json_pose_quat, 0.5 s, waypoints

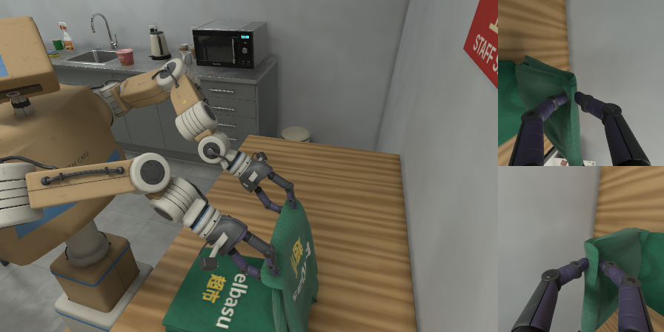R 668 -107 347, 82 1 -57, -57 -1 -82, 2, tips 0 6 143, 0 25 145. L 662 90 345, 82 2 -57, 57 1 82, 2, tips 0 -4 143, 0 -23 144. Base. Camera 756 -476 845, -28 78 -56, 95 32 -4
{"right": {"position": [0.668, -0.107, 0.347], "rotation": [0.331, -0.633, 0.619, -0.327], "gripper": 0.002, "thumb": [0.000, 0.006, 0.143], "index": [0.000, 0.025, 0.145]}, "left": {"position": [0.662, 0.090, 0.345], "rotation": [0.323, 0.620, 0.633, 0.332], "gripper": 0.002, "thumb": [0.000, -0.004, 0.143], "index": [0.000, -0.023, 0.144]}, "base": [0.000, 0.000, 0.000]}

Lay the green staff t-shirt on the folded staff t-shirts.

{"right": {"position": [0.522, -0.108, 0.212], "rotation": [0.285, -0.655, 0.640, -0.282], "gripper": 0.000, "thumb": [0.000, 0.027, 0.127], "index": [0.000, -0.013, 0.126]}, "left": {"position": [0.517, 0.090, 0.212], "rotation": [0.279, 0.643, 0.652, 0.288], "gripper": 0.000, "thumb": [0.000, -0.027, 0.126], "index": [0.000, 0.014, 0.126]}}
